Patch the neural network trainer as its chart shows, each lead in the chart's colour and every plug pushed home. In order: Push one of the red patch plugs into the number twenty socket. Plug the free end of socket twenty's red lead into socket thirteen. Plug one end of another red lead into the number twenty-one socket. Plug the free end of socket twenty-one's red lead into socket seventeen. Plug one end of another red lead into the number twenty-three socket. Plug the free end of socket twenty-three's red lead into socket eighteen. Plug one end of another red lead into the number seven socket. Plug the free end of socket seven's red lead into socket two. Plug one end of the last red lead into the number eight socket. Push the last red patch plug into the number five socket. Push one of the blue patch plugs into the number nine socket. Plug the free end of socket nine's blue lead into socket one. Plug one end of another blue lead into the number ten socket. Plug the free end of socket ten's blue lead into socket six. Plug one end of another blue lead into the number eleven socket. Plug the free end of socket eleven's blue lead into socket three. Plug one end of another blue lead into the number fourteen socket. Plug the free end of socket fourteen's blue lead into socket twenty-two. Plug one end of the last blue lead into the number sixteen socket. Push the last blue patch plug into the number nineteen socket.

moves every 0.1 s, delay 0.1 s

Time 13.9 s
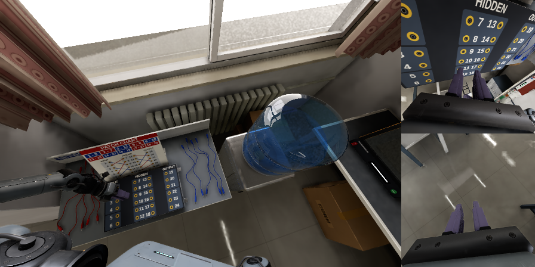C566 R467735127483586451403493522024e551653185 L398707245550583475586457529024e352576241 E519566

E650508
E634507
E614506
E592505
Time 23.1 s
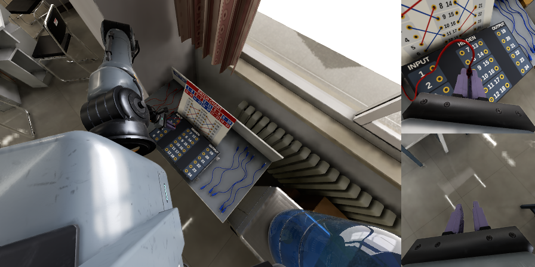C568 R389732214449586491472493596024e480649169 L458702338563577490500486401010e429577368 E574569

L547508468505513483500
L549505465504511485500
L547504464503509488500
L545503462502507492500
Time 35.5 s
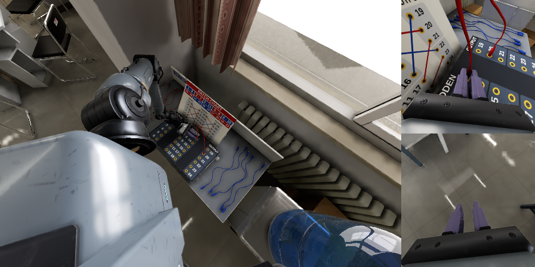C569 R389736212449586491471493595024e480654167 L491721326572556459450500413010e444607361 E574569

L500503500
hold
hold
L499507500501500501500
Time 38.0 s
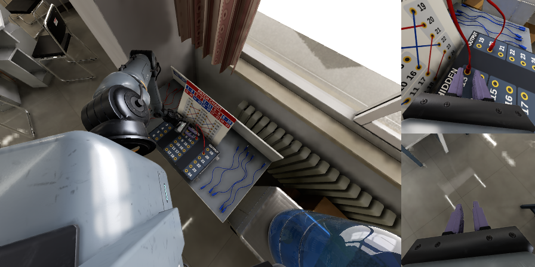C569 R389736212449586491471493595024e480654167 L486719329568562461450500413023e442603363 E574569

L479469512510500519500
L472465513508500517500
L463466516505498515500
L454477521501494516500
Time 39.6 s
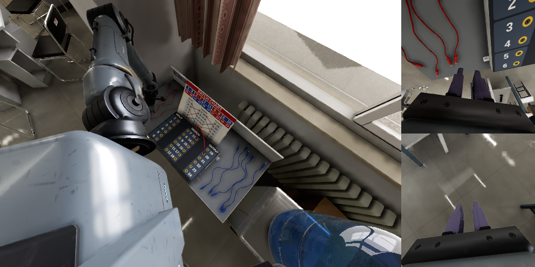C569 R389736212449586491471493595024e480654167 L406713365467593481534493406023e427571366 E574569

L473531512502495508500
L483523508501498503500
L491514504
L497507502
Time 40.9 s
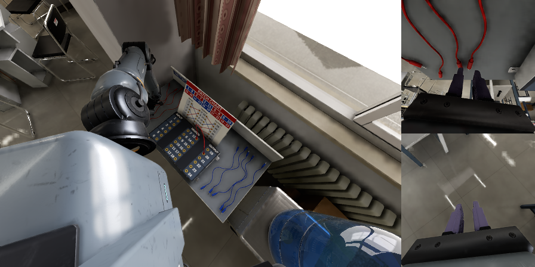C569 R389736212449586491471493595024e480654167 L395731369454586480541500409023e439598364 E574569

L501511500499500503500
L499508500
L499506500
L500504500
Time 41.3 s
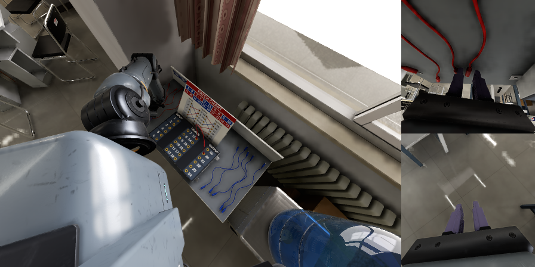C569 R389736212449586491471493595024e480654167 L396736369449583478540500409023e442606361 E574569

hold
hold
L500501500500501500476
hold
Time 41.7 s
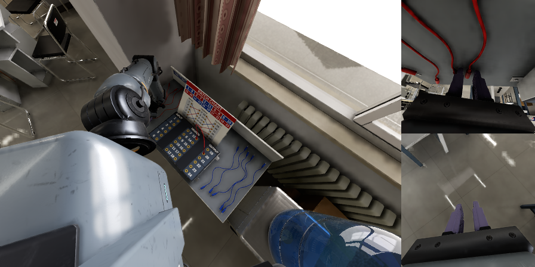C569 R389736212449586491471493595024e480654167 L395737369449583478540500408023e443607361 E574569

L500501500500500500500
hold
hold
hold
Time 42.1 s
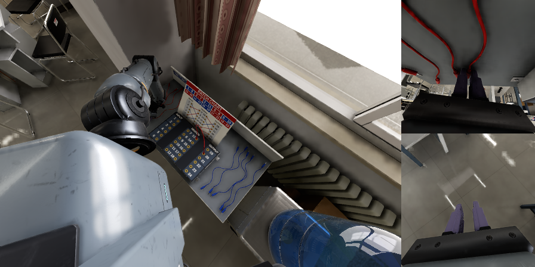C569 R389736212449586491471493595024e480654167 L395737369449583478540500408010e443607361 E574569

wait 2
L499495498
L498488497
L496476496500501500500
L495465494499502500500
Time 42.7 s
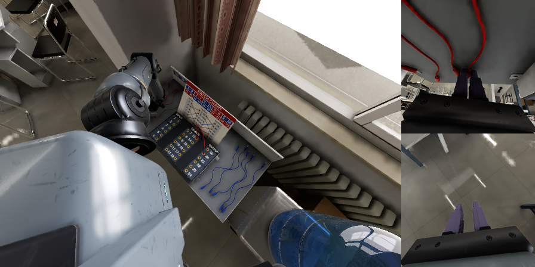C569 R389736212449586491471493595024e480654167 L395734368449583478540500408010e442604362 E574569

L494454491498504499500
L494446489497506498500
L495443488495509497500
L496442487493511495500
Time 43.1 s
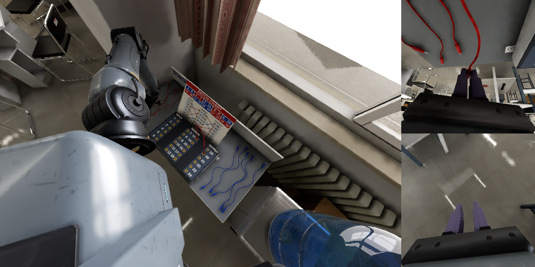C569 R389736212449586491471493595024e480654167 L393715365449584480534498406010e433582367 E574569

L497442487490513492500e462440486
L499442487489514491500e465440480
L503442485488515489500e470442475
L509443485487515488500
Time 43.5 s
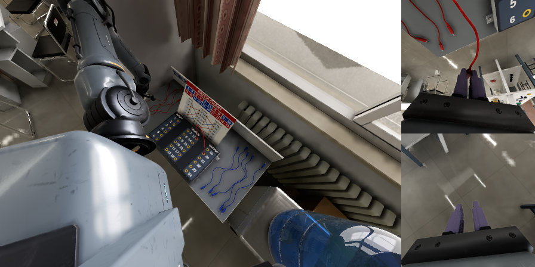C568 R389732214449586491472493596024e480649169 L392685361454586479513483402010e418551363 E574569

L522452484487514487500
L536466485487514487500
L547494489487513486500
L553520493487512484500e507522514
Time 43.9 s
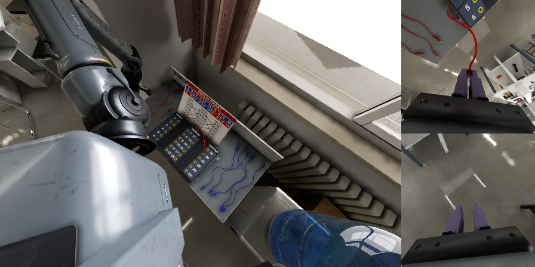C568 R389732214449586491472493596024e480649169 L402664354465589472486466407010e411531353 E574569

L553534494488511483500e509533519
L551536492489510482500e510535518
L551534488489508480500
L551530483490506479500
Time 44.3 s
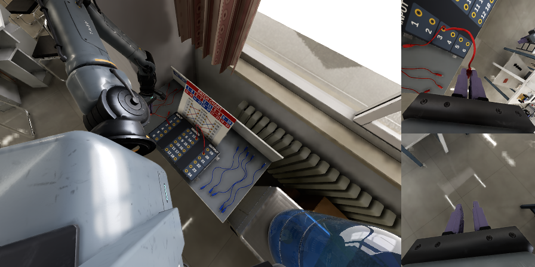C568 R389732214449586491472493596024e480649169 L425676351482590460461456419010e415543360 E574569

L550525478491505478500
L549521474492504477500
L548518470493503476500
L546514466494502476500
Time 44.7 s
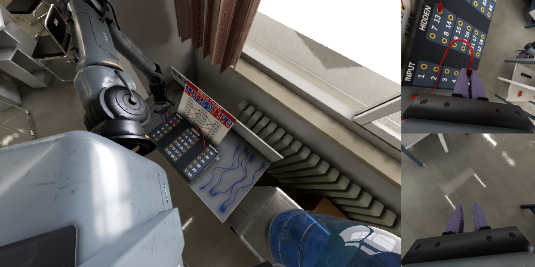C568 R389732214449586491472493596024e480649169 L447688341507585447440461430010e421555365 E574569

L544509463495500475500
L543506461496499476500
L541505459497498478500
L541504457498497480500
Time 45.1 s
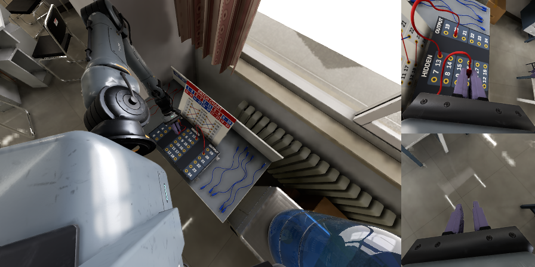C568 R389732214449586491472493596024e480649169 L467693325535572440428480434010e427566368 E574569

L541505456498496483500
L542509457499496487500
L540516459500497492500e530542497
L535523464500498496500
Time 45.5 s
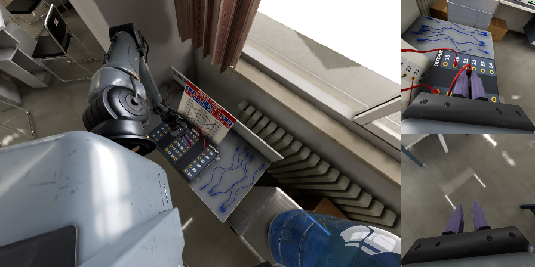C568 R389732214449586491472493596024e480649169 L486696306555558440428497431010e437582369 E574569

L524531476500499498500
L511537489
L503529497500500500500
L500518499
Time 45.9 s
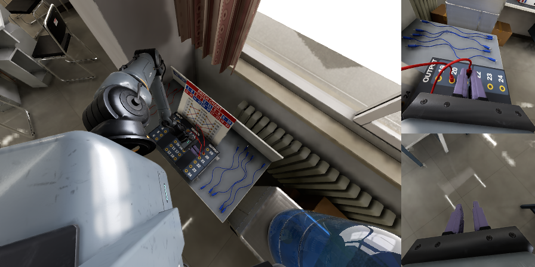C568 R389732214449586491472493596024e480649169 L497709295559556441429500430010e448600364 E574569

L500508500
hold
L500500501
hold
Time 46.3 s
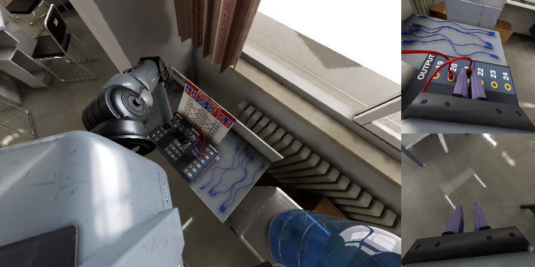C568 R389732214449586491472493596024e480649169 L497714294559556441429500430010e450604363 E574569

hold
L500502500
L500504500
L500505500
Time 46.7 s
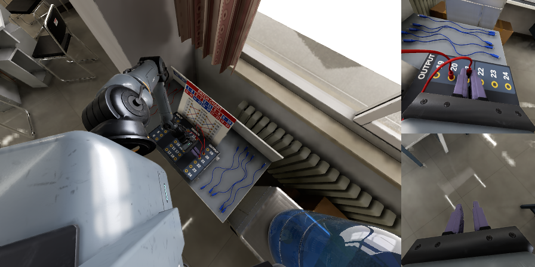C568 R389732214449586491472493596024e480649169 L497714294558556441429500430010e450604362 E574569

L500505500
L500505500
L500504500
L500504500
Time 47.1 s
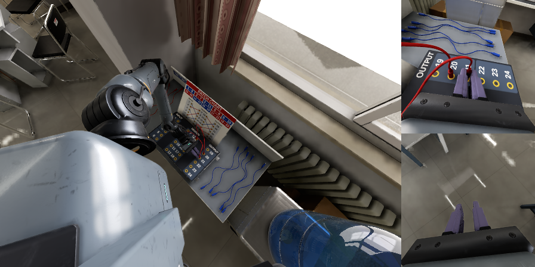C568 R389732214449586491472493596024e480649169 L497716294558556441429500430010e450606361 E574569

L500503500
hold
L500502501
hold
hold
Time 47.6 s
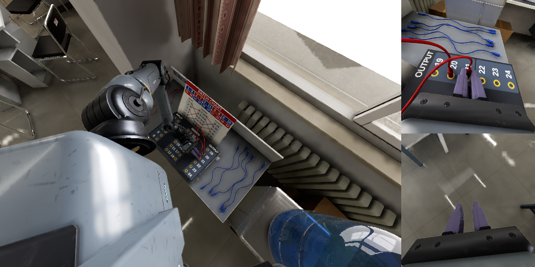C568 R389732214449586491472493596024e480649169 L497717294559555441429500430010e451607361 E574569

L499507501
L498512501502500501500
L498514501503500502500
L497515501504500504500
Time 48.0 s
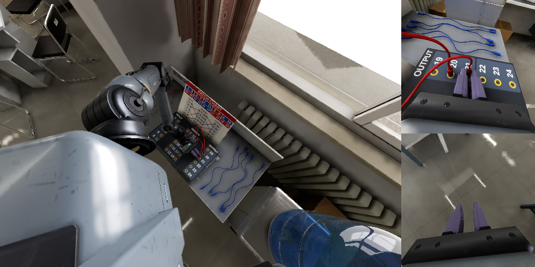C568 R389732214449586491472493596024e480649169 L497718294559555440429500430010e451608360 E574569

L497515501
L497513501
hold
hold
L498506501502500502500
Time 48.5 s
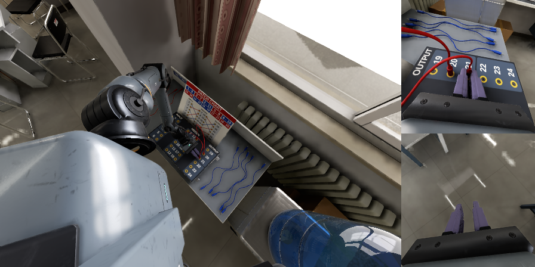C568 R389732214449586491472493596024e480649169 L497720294559555441429500430010e451609359 E574569

L499501501501500501514
L500500501
hold
hold
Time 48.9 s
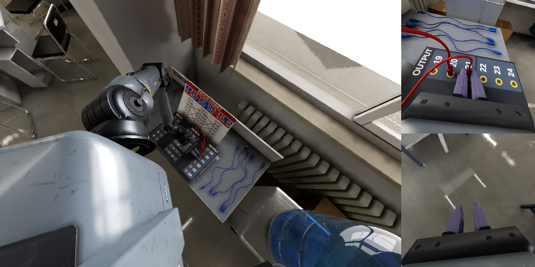C569 R389736212449586491471493595024e480654167 L496724293559555441429500430010e450613358 E574569

hold
hold
hold
hold
L497497503
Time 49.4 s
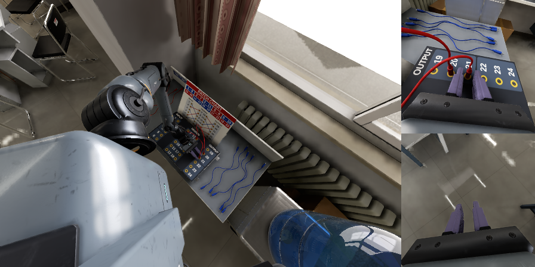C568 R389732214449586491472493596024e480649169 L497720294558556441429500430024e451608360 E574569

L493493507501500501500
L488487513505500505500
L484480517509500509500
L482473518513500513500
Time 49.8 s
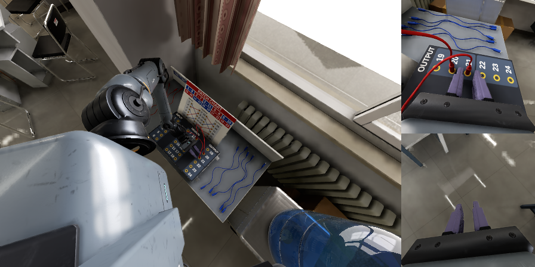C568 R389732214449586491472493596024e480649169 L494716297556560443429500430024e449603363 E574569

L482468518515500516500
L480464521513499515500
L477466527510498514500
L472477533508496517500
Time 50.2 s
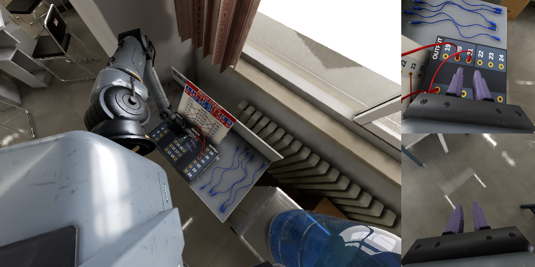C568 R389732214449586491472493596024e480649169 L486702306542581458430500429024e438581369 E574569

L472490537508494520500
L472498538509493523500
L472500537511493524500
L472501538513494523500
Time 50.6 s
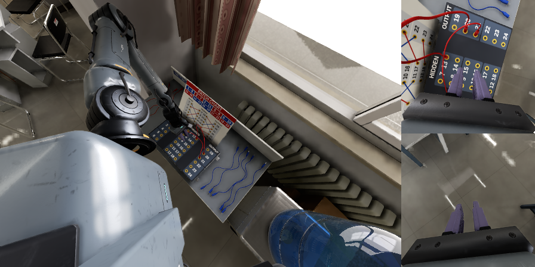C568 R389732214449586491472493596024e480649169 L473696322518594472437490423024e428567368 E574569

L473501538515496522500
L473501538517498522500
L473501538518500520500
L473506538519503518500
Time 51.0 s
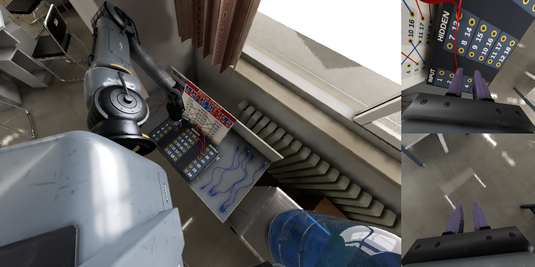C568 R389732214449586491472493596024e480649169 L460695338487599495446488416024e431568369 E574569

L473511538519505516500
L476516533515504511500
L479519527510503507500
L484516519505502504500
